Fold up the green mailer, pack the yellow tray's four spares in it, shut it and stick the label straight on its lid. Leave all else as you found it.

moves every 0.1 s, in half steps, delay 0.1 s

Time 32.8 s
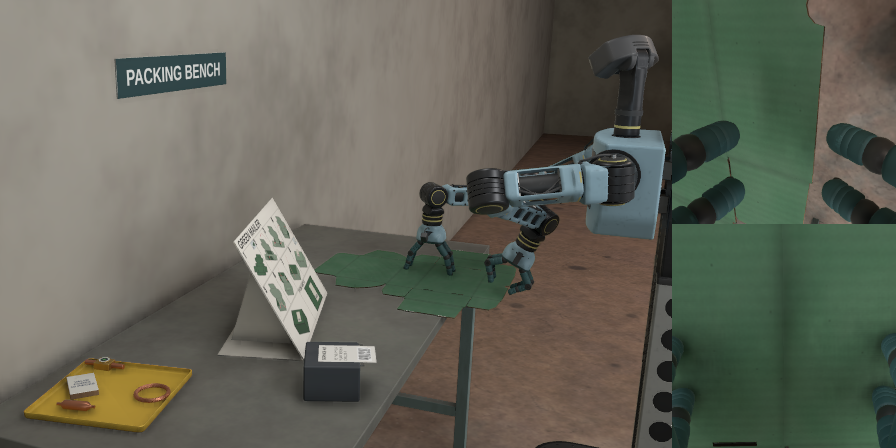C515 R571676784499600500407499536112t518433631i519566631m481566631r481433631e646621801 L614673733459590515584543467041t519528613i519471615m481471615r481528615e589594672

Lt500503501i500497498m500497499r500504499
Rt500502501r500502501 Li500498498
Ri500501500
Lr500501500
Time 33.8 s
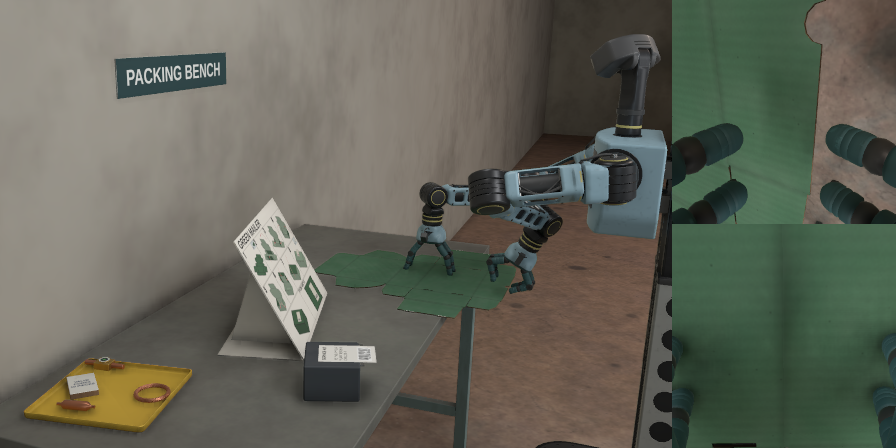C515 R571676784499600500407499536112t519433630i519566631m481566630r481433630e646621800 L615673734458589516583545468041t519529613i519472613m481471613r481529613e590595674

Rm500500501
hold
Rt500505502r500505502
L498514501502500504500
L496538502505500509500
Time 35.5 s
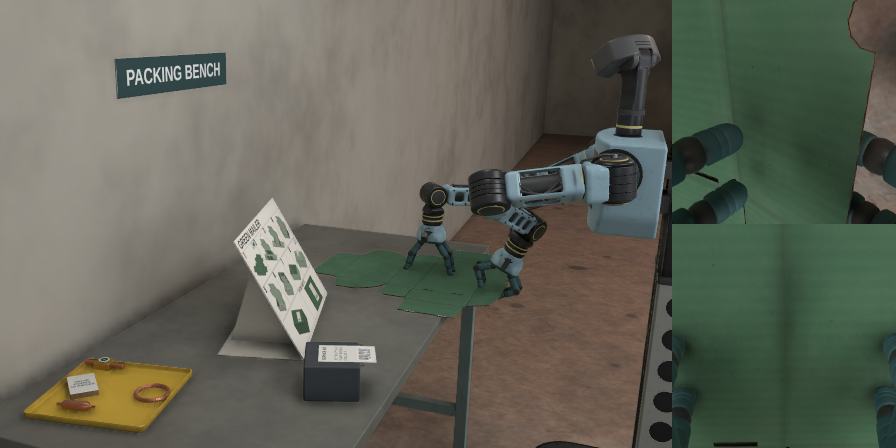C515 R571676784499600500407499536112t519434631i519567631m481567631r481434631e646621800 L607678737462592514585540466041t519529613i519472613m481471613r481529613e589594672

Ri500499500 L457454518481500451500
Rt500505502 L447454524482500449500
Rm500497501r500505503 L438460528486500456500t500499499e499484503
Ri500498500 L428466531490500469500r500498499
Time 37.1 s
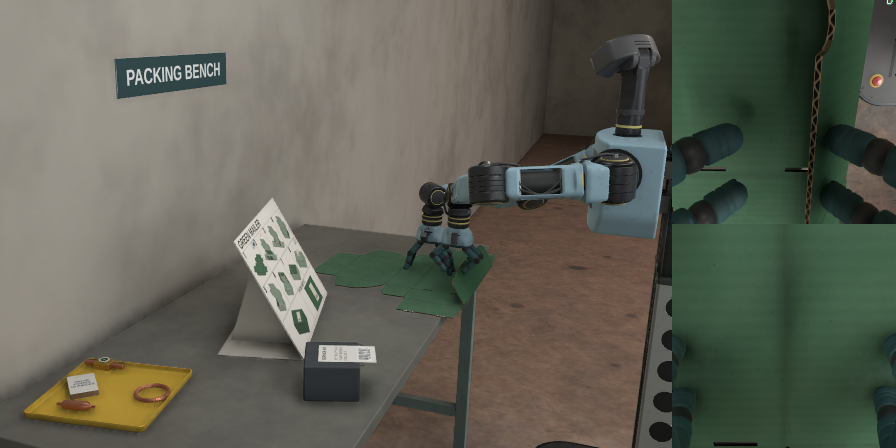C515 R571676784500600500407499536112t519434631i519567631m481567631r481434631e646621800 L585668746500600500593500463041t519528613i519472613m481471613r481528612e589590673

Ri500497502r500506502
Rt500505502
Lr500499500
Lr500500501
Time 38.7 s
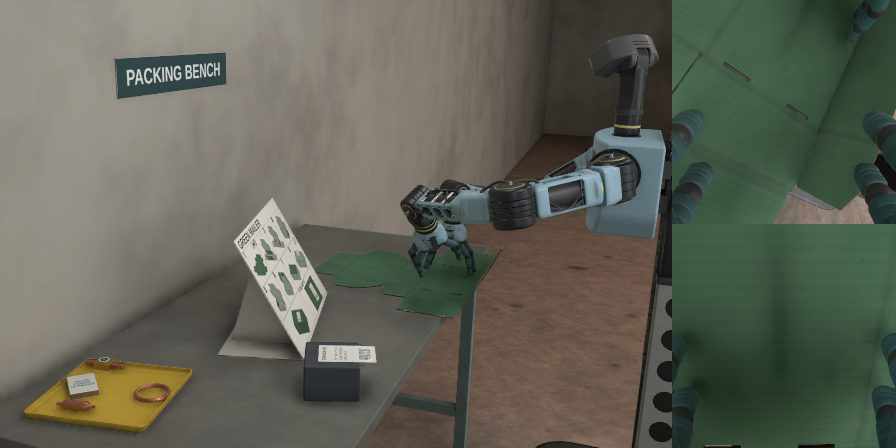C515 R585672770499600501407499536112t519434631i519566631m481566631r481435632e653627804 L567652722532579553588455513092t519554631i519446631m481446631r481554632e595593634

R512534493501500502500 L401512484546432446500
R508518498505500509500 L399514501547432448500
R508508498507500517500 L397518516547432448500e502578546
R508504498509500525500 L396520526547432448500e506590562
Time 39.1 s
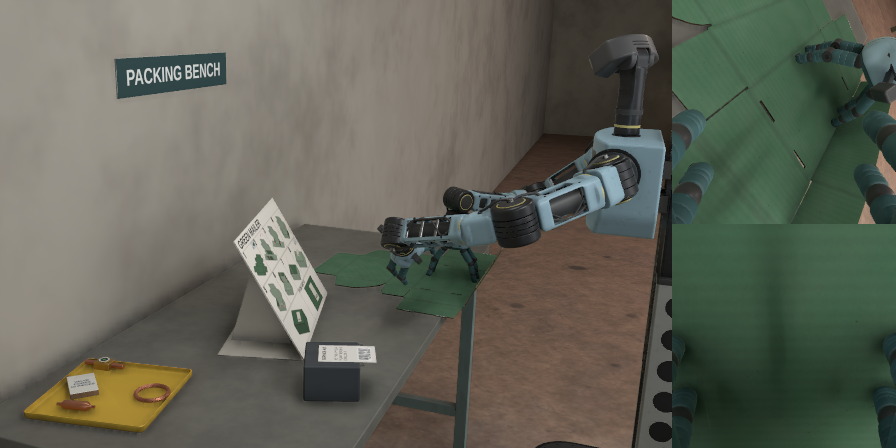C515 R587676769498600502407497536112t519434631i519566631m481567631r481434631e655629804 L551652720527552581563427526092t519554631i519446631m481446631r481554631e597602633

R510504497510500527500 L412532531546434446500e517598566
R508504498510500527500 L438550533546436446500e533604557
R508506498509500520500r500499500 L467554527537446455500e539592540
Rm500499501 L487542518524464472500
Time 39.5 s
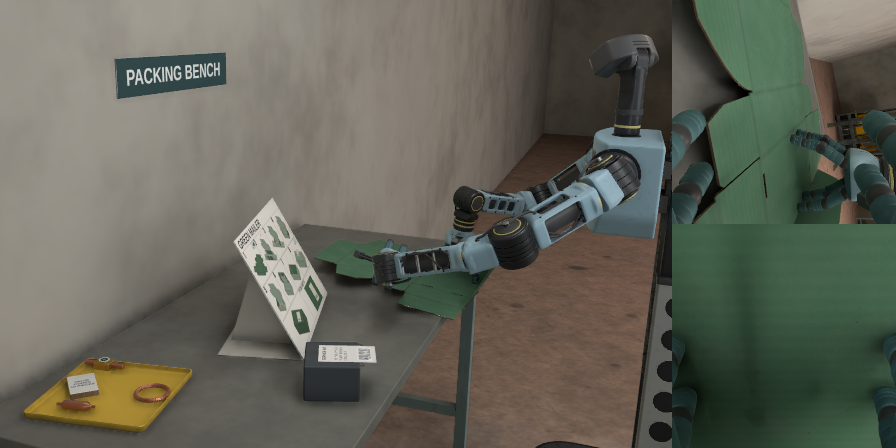C515 R587675769485599506408484536112t519434631i519567631m481567631r481434631e659631806 L537657724507524597530407521092t519554631i519446631m481446631r481554631e599616642

R504510500505500509500i500499500 L496522509
Rr500499499
hold
Rm500498500
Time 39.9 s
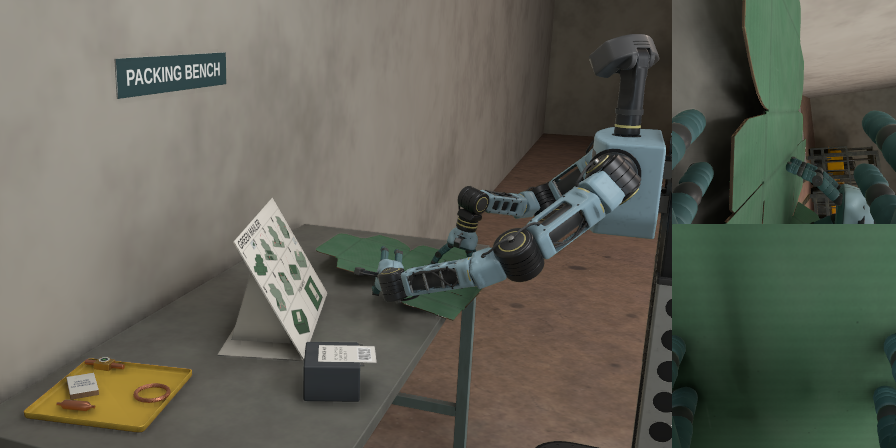C515 R588674769482598507409481536112t519434631i519567631m481567631r481435631e660631807 L535661726497517599519403517092t519554631i519446631m481446631r481554631e603623645

Ri500498501
Rr500498500
hold
Rm500498501 L505498504
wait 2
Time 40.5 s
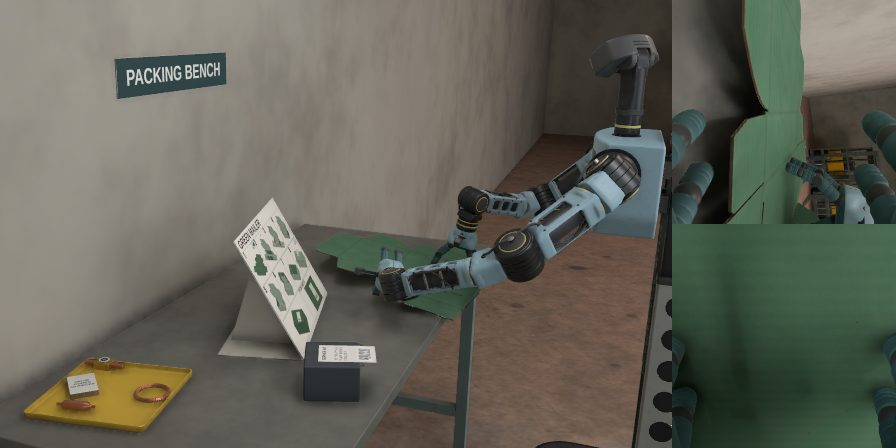C515 R588674769482598507409480536112t519434631i519567631m481566631r481434631e660631807 L535661726497517599519403517092t519554631i519446631m481446631r481554631e603624645

Rt500501500i500498501 L503498501
L503498501
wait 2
L509504529501500497500
Ri500497501m500498501r500498499 L517510554499500494500e505520531
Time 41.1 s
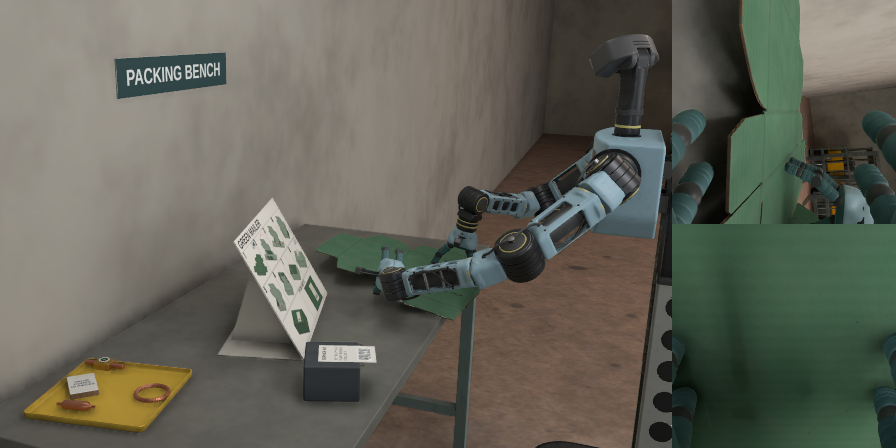C515 R588674769482598507409480536112t519434631i519567631m481566631r481434631e660631807 L536661726497517599519403517092t519554631i519446631m481446631r481554631e603624644

L522508563e508524532
L521498552e510520519
L518470534
L520444521
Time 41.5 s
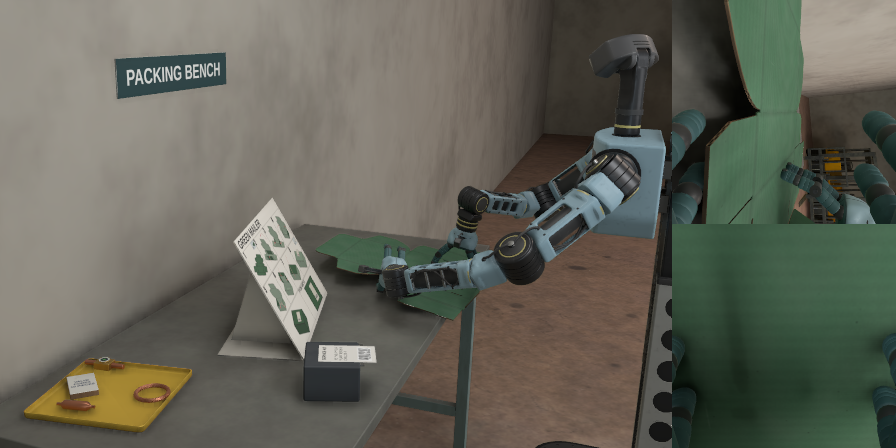C515 R588674769482598507409480536112t519434631i519566631m481566631r481434631e660631807 L538661735498517598517403517092t519554631i519446631m481446631r481554631e604626648

L525426521
L530422532
L535432549
Rt500501501 L537448566
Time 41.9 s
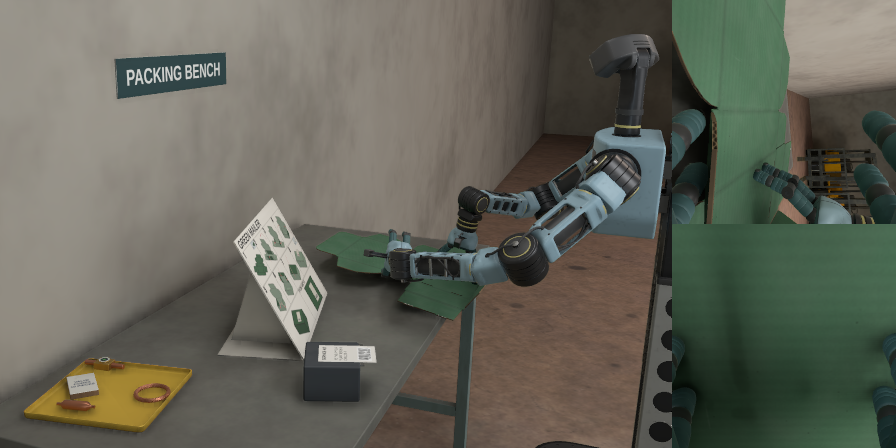C515 R588674769482598508409480536112t519434631i519566631m481566631r481434631e660631807 L542651739497518598517403518092t519554631i519446631m481444631r481554631e605625643

Rr500499499 L537470575m500503501
L531488572m500504501
L514496527
L490502473m500505501e499494489
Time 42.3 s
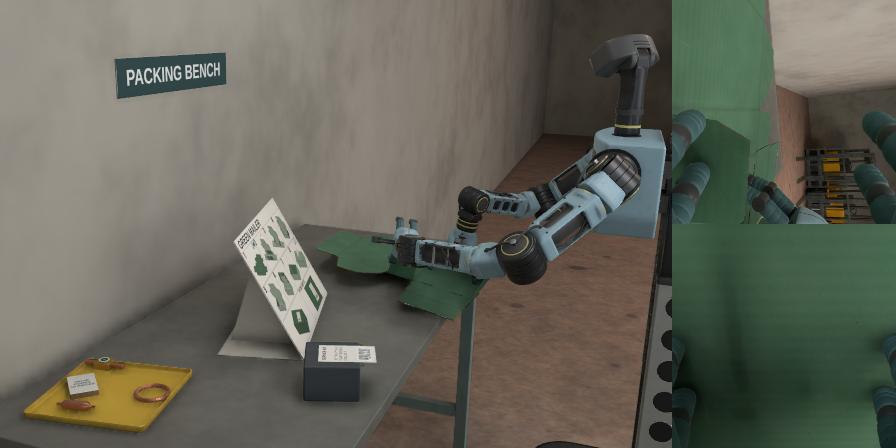C515 R588674769482598507409480536112t519434631i519566631m481566631r481434631e660631807 L547646750497518598517403518092t519554631i519446631m481444631r481554631e604625644

L471530436
Rr500499500 L460564428
L468588460m500501500
L485590501m500499499
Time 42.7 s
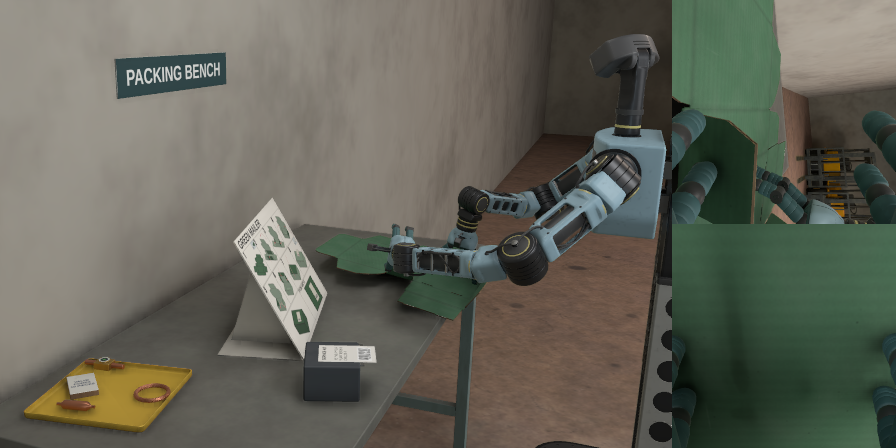C515 R588674769482598507409480536112t518434631i519566631m481566631r481434631e660631807 L543652742498517598517403517092t519554631i519446631m481448632r481554631e605625643

L505566540m500498499
L518538560
Rt500502501 L524514562
L523502556m500499500
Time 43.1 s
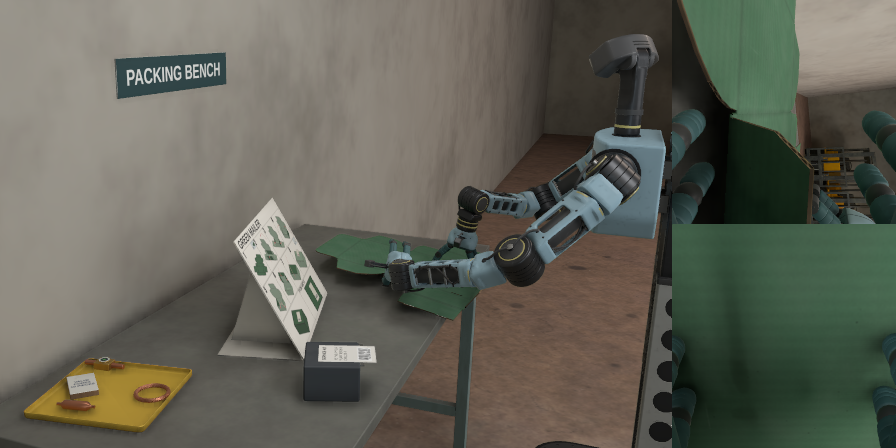C515 R588674769482598507409481536112t519434631i519566631m481566631r481434631e660631807 L543662747498517599517403517092t519554631i519446631m481447631r481554631e605629652

Rr500499501 L517498536
hold
L504498507
hold
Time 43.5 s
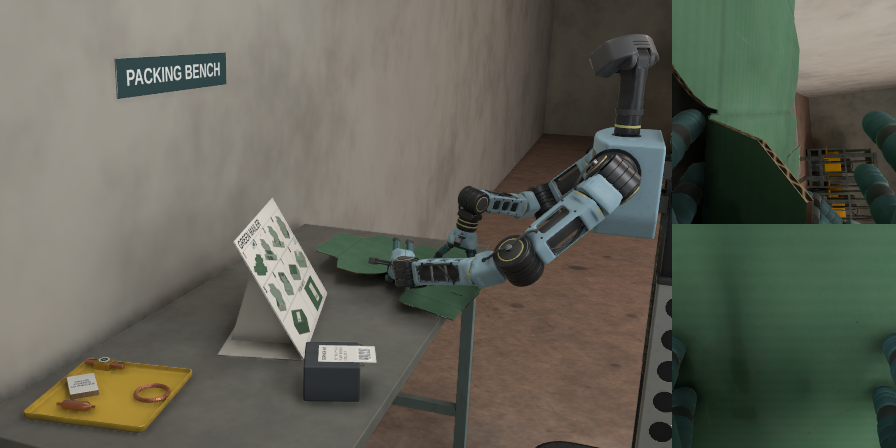C515 R588674769482598507409481536112t518434631i519566631m481566631r481434632e660631807 L545662753498517598517403517092t519554631i519446631m481446631r481554631e606630655

Rr500499499
Rt500501500
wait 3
L499500498
hold
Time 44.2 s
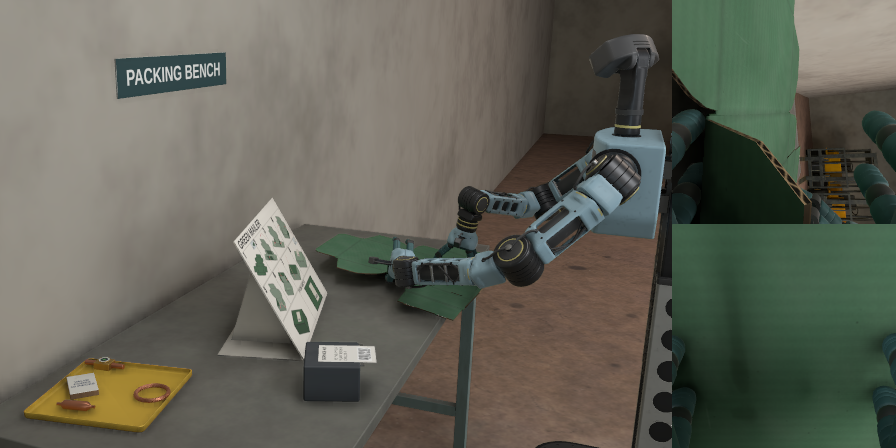C515 R588674769482598507409480536112t518434631i519566631m481566631r481434631e660631807 L545662753497517598517403517092t519554631i519446631m481445631r481554631e606630655

hold
hold
R501514502 L506498499503500510500t500496500i500505500m500506500r500494500
R501518502 L512496496505500522500
R501520502501500502500 L516496496508506532500t500496500i500505500m500501500
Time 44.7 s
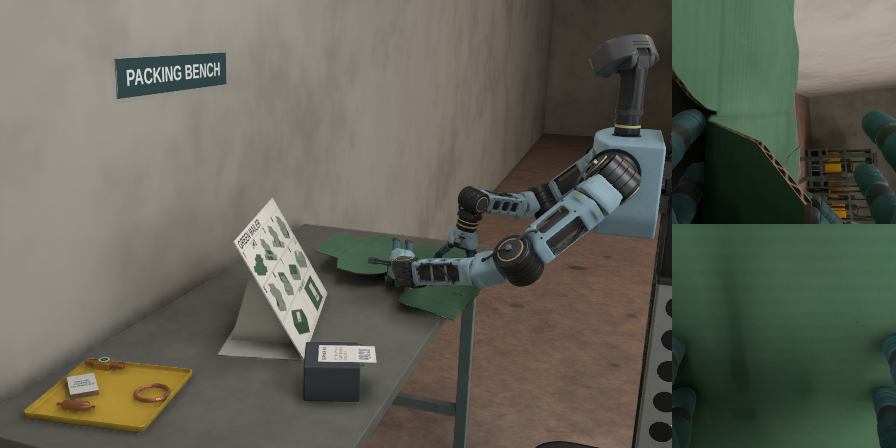C515 R588674769482598507409480536112t518434631i519566631m481566631r481434631e660631807 L545662753497517599517403517090t519553631i519447631m481446631r481553631e606630655

R501522502499500498500t500502501m500498500 L518494495508512537500t500499500m500504501r500497501
R499524503498500496500 L518496495507514535500t500494500i500512501m500513501r500488501
R499524503500500496500 L515496494505514531500t500488500i500522500m500523500r500479500
R499524503500502496500m500497501 L514496497504514529500t500487500i500525500m500524499r500478499
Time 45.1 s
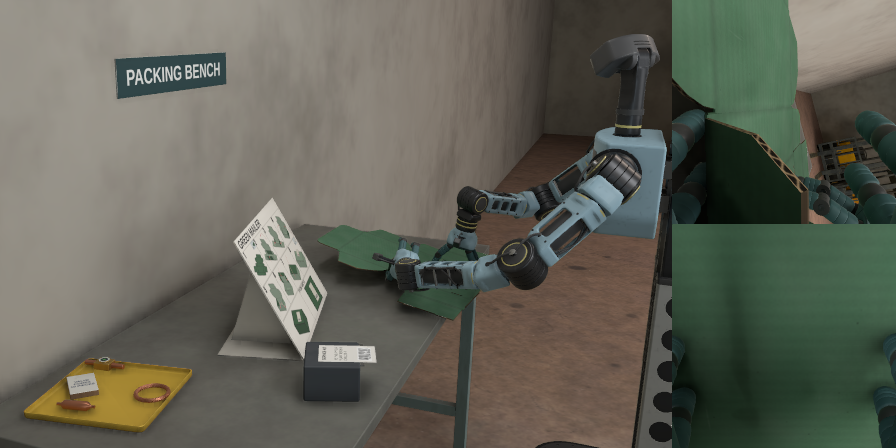C515 R587675769483598506408482536112t518434631i519566631m481566631r481433631e660631807 L548661752499513599535407512083t519549631i519449631m481451631r481546632e608632655

R501524502499502494500 L514496497503514528500t500504499i500498499m500495499r500509499e495496503
R501524502498500492500 L516496496502514526500i500490499m500490499
R501524502498500492500 L516498496501514524500t500508500i500488499m500488499
R501524502498500492500r500501500 L515500494501514524500t500503500i500495499m500493499
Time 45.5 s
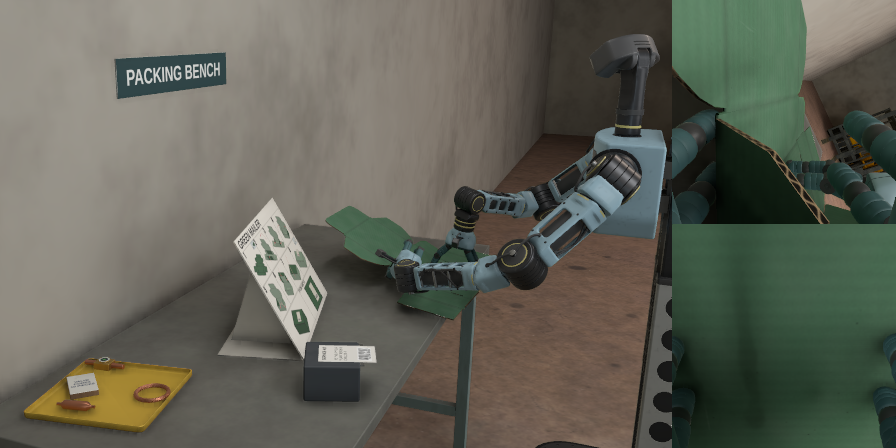C515 R587675769486599505408485536112t518433631i519566631m481566630r481433631e659631806 L550661751504511599550414507077t519545631i519452631m481454631r481540632e608632655

R501524502498502492500t500503501m500497502 L513500495502512526500i500501500
R501524502498502492500i500497502 L513500495502512526500i500505501
R501524502498502492500 L512502493502512526500i500509502m500501500
R501524502498500492500 L512502493500512525500i500512502m500503500
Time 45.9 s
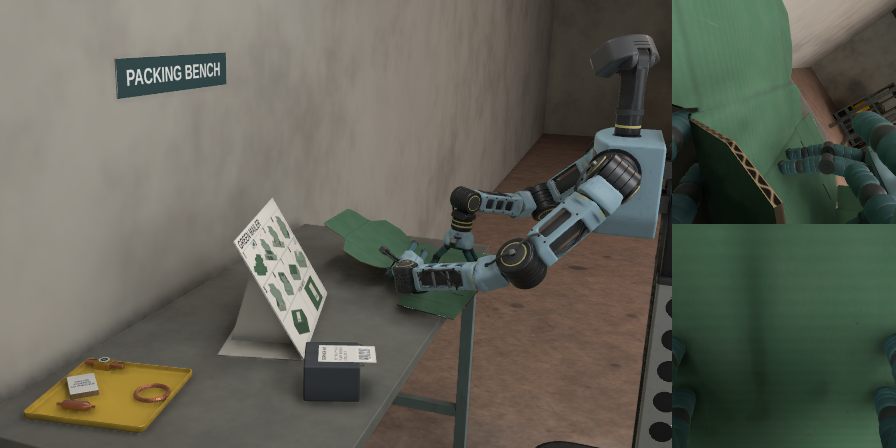C515 R587675769491600504407490536112t518434631i519567631m481567631r481434631e658630805 L552661750510511599562422502090t519548631i519442629m481447630r481548631e607632656

R501524502497500490500t501503502 L512504493500510525500i500514502m500504500
R501524502497500490500r500501501 L515504494499510528500i500516502m500505501
R501524502497502490500i500496501 L515504494499510528500i500516502m500505501
R503524501498502492500 L516504496499512528500i500516502m500505501
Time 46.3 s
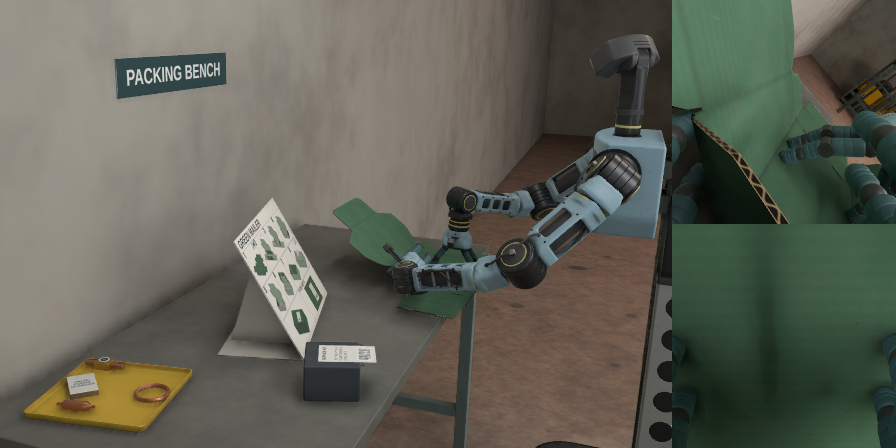C515 R587676769495600502407495536112t519434631i519566631m481566631r481434631e656630804 L554662749514512598572431498087t519548631i519445630m481448630r481548631e607632655

R503524501498500492500r500501501 L516504496499512528500i500516501
L519502497500510530500i500515501m500504500
L519502497501510531500i500515501m500504500
Rr500502501 L519500497501508531500
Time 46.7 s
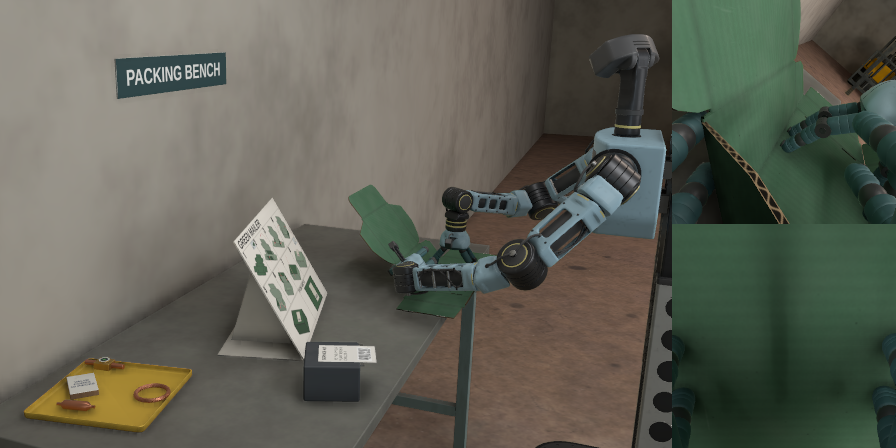C515 R587676769500600500407500536112t519433631i519566631m481566631r481433631e655629803 L556663748517515597581442495081t519548631i519451631m481452631r481548631e608632654

L519502497501508531500
Rt500504501 L520504496500508530500
L520506496501508531500i500509501
Rr500502501 L520508494501508531500m500500501
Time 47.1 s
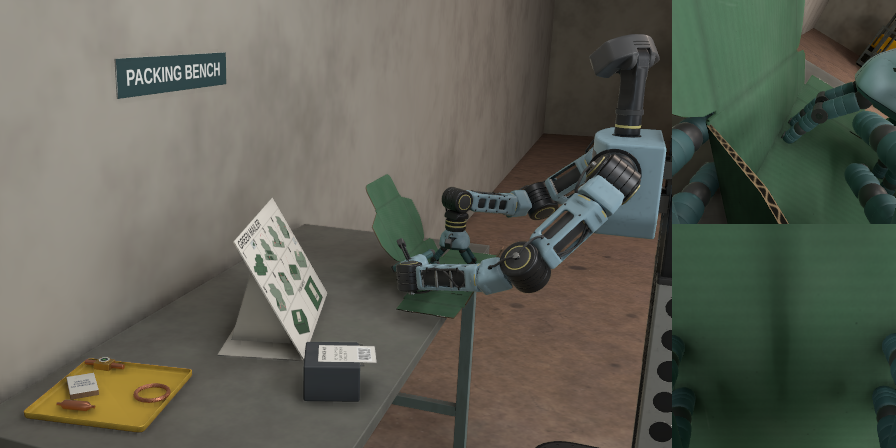C515 R587676769500600500407500536112t519434631i519566631m481566631r481433631e655629803 L558663747518518597590457491077t519548631i519455631m481454631r481548631e609633652

R504522500 L520508494500508530500i500508501e504500482
L518510495500506530500i500507501
L519510497499506528500m500499500
Rm500496501r500503501 L517512498499504528500i500507500
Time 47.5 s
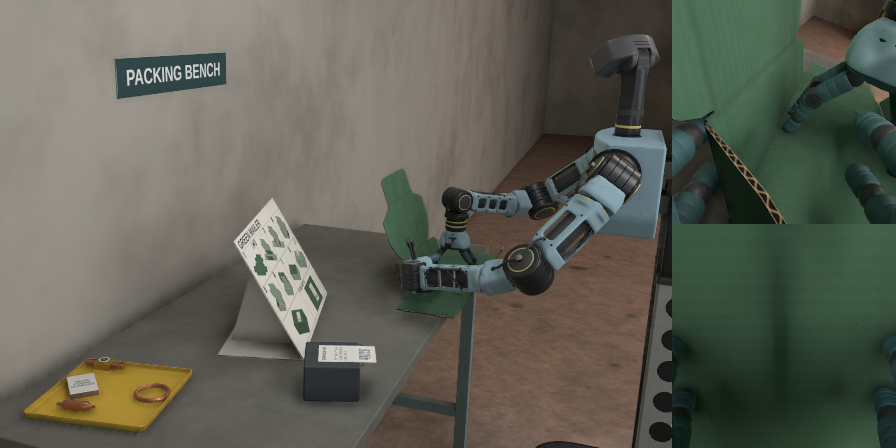C515 R587676769500600500407500536112t518434631i519566631m481566631r481433631e655629803 L561664746518520596595473488078t519548631i519454632m481453632r481548631e610633649

L518514495497504529500i500507500m500499499
Rt501504501 L518516495497504533500i500506500
L520520494498504539500
Rm500496502 L520522494499502541500
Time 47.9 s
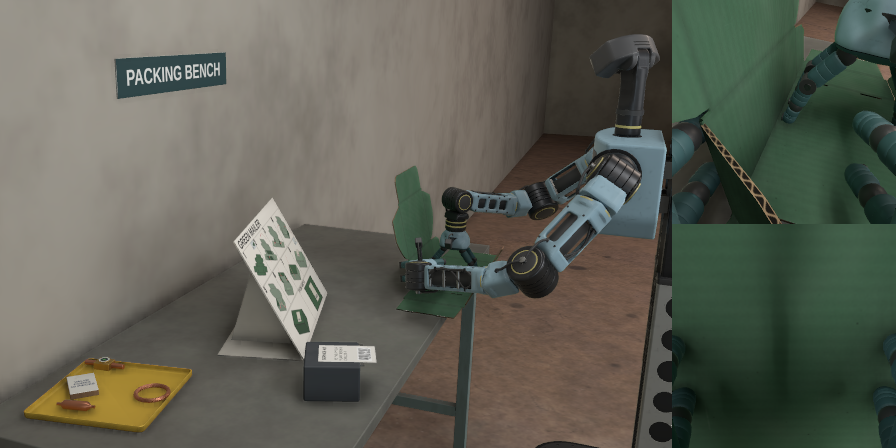C515 R587676769500600500407500536112t519434631i519566631m481566631r481434631e655629803 L563666745517524596598488486078t519548631i519454631m481453631r481548631e612634646

L520524494502502538500
L516528496502502529500i500506500
L512532498
L509532500
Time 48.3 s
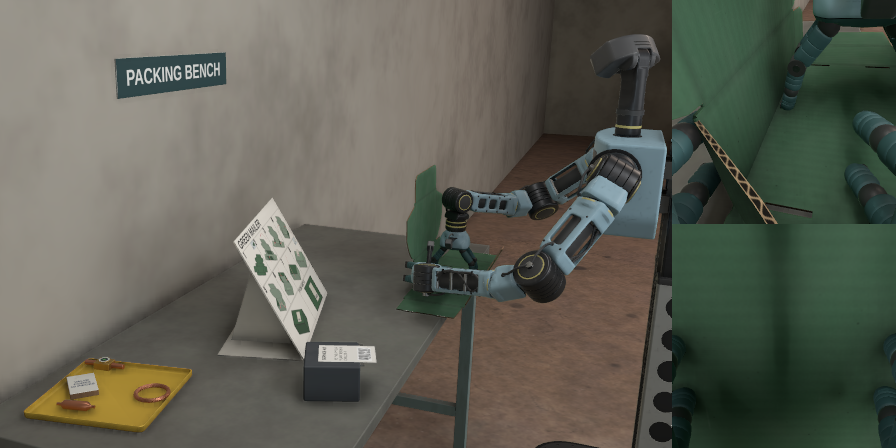C515 R587676769500600500407500536112t519434631i519567631m481567631r481434631e655629803 L565669744512527596598509485079t519548631i519453631m481452631r481548631e615636643

R503522501500502500500t500503502i500495502m500495502 L504528500i500505501
hold
L503518501
hold
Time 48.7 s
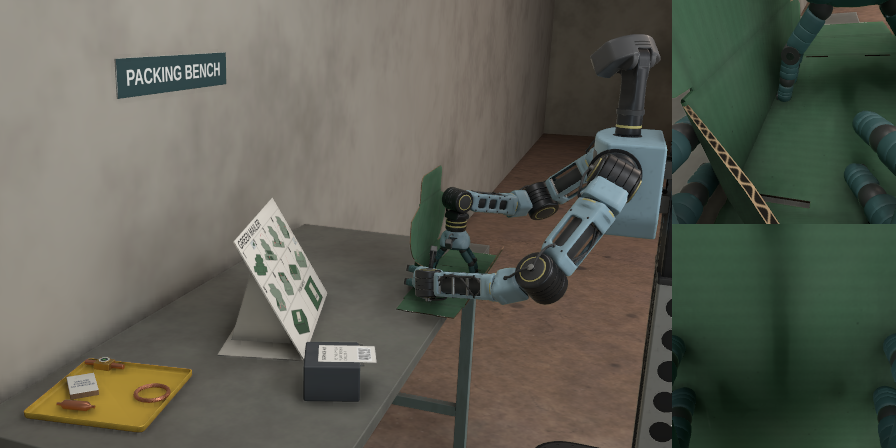C515 R587676769500600500407500536112t519434631i519566631m481567631r481434631e655629803 L566671744512526596598512484080t519548631i519452631m481452631r481547631e616637644

hold
hold
R505478502t500506500i500493501m500493501r500506500 Lt500502500i500504501m500498501r500504501
R507438510498500501500t500505500i500494500m500494500r500505500 L500516500
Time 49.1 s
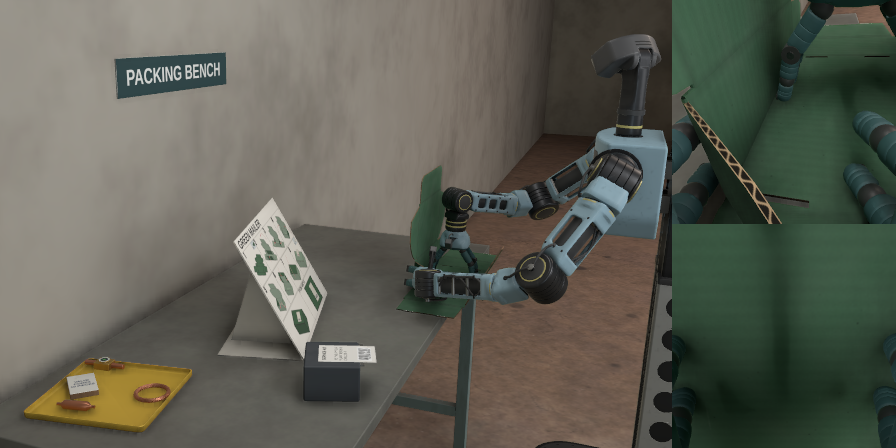C515 R587676769500600500407500536112t518434631i519566631m481567631r481434631e655629803 L566672744513526596598511484080t519548631i519452631m481452631r481547631e616637645

R520420542491500505500r500505500 Lt500501500m500499500r500504501
R533426580483500507500t500504500i500496500m500496500r500504500e551486575 L503516501r500504500
R548456613476500510500i500496500m500496500r500504500
R556480631472500510500t500504501i500493502m500493502r500506502 L505516502498498505500i500505500
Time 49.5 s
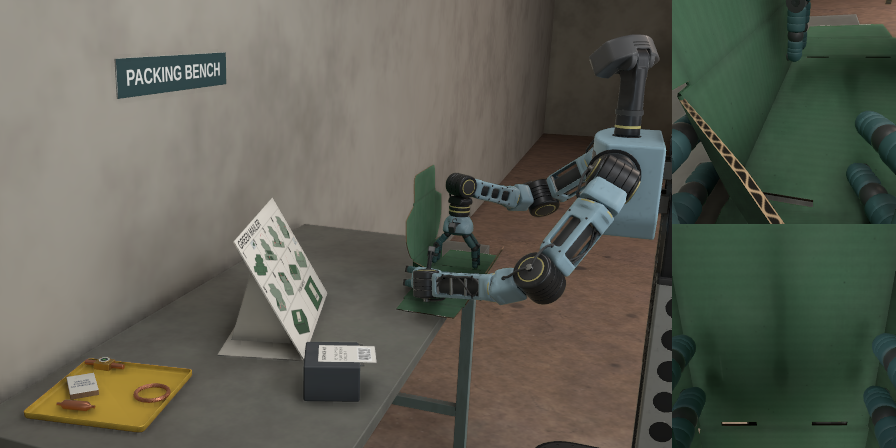C515 R590666776498600495407500536102t519441632i519559631m481560631r481441631e657628809 L565672744513526596598510484083t519550631i519451632m481451631r481549631e615637645

R556494640470500511500t500515502i500475502m500476502r500524502
R557500642470500511500t500503500i500494501m500494501r500506501
R557502642468500512500t500510500i500484500m500484500r500516500 Li500504500
R553502639468500512500t500493498i500512498m500511498r500488498
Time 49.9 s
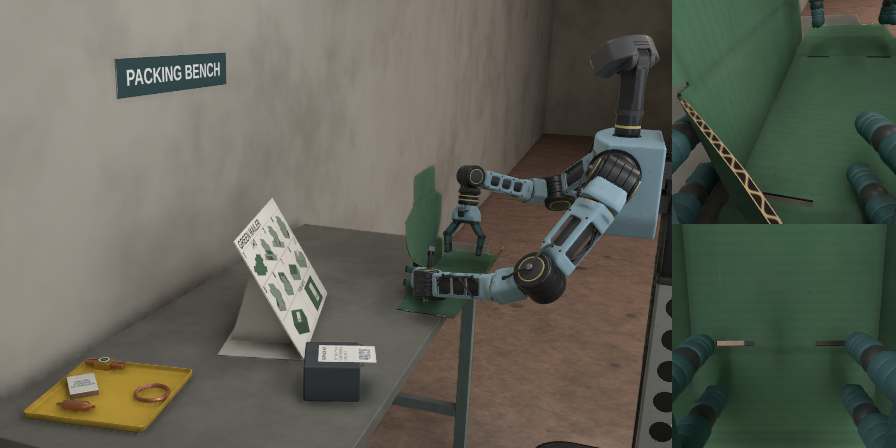C515 R598665797491597478407500536079t519450633i519545633m481546633r481454634e674627823 L565672744513526596598509484082t519550631i519451631m481451631r481549631e615637645

R534506633468500512500i500512498r500488498
R508512622470502511500m500513498
R473518586473502512500 Lr500504500
R446518544478500509500r500498499
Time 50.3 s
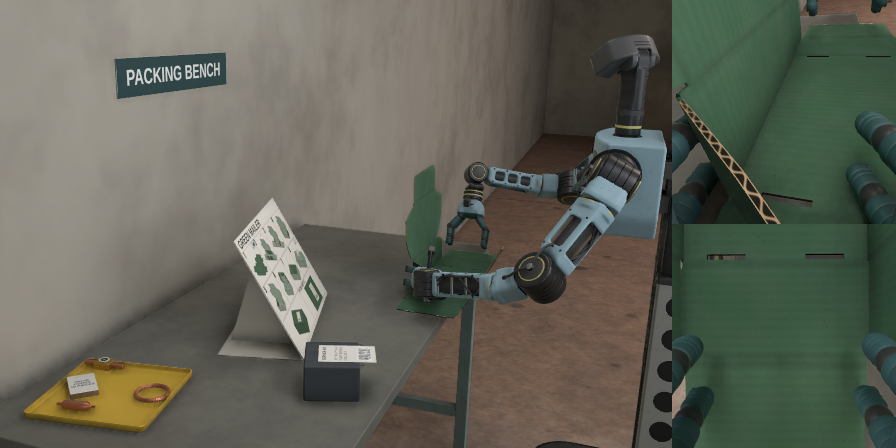C515 R603666817485591461407500537094t519444631i519555632m481555632r481445632e687624829 L566672744513526596598510484083t519550631i519450631m481451631r481549631e615637645

R442514488486500507500
R454508452
R490504442
R526502450
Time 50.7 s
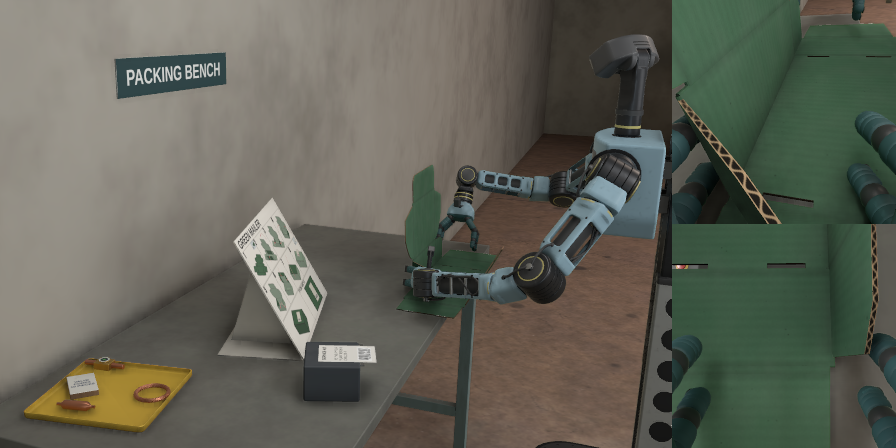C515 R595668816482587454407500536096t519444631i519556631m481556631r481444631e680625827 L565672744513526596598509484083t519550631i519450631m481451631r481550631e615637645

R549500452
R558500447
R548500432 Lr500504500
R533500421i500498500
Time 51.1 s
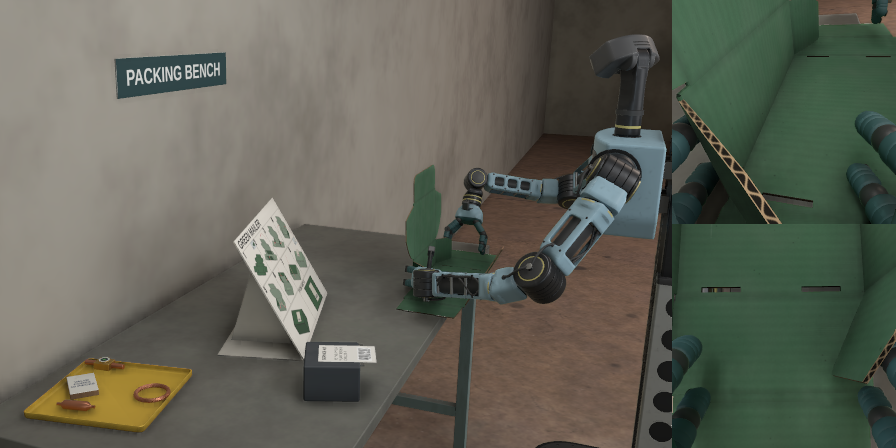C515 R602668809481587454407499537098t519444631i519558631m481556631r481444631e687627827 L566672744513526596598509484083t519550631i519451631m481451631r481549631e615637645

R513500421
R499502433499500498500
R505502488499504498500i500497501
R519504549499510498500
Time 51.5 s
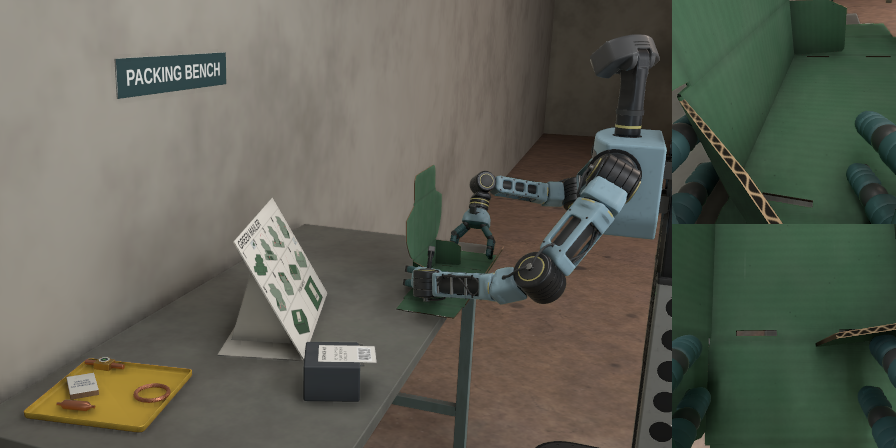C515 R604668797481587454407499537098t519444631i519558630m481556631r481444631e690629826 L566672744513526596598510484083t519550631i519451631m481451631r481549631e615637645

R544510592498514501500 Lr500505500
R563516607500516500500 Li500504501
R582518595500518500500i500499500
R591518570500518500500i500501500
